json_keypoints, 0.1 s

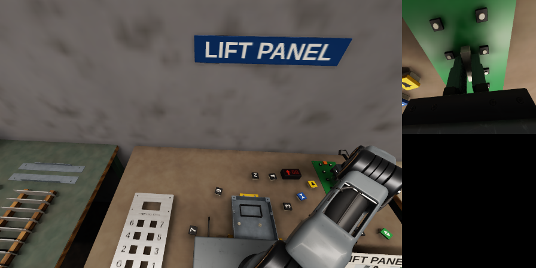R 454 -439 22, 0 0 -100, -2 -100 0, 11. Base. Camera 21 170 758, 70 3 -72, 4 -100 0
{"arm": {"points": [453.9, -438.5, 141.8, 454.8, -423.2, 21.8, 454.1, -454.4, 21.9]}, "base": [0.0, 0.0, 0.000]}

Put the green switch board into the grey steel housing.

{"arm": {"points": [454.0, -438.5, 147.7, 454.7, -428.9, 27.7, 454.2, -448.9, 27.8]}, "base": [0.1, 0.0, 0.000]}
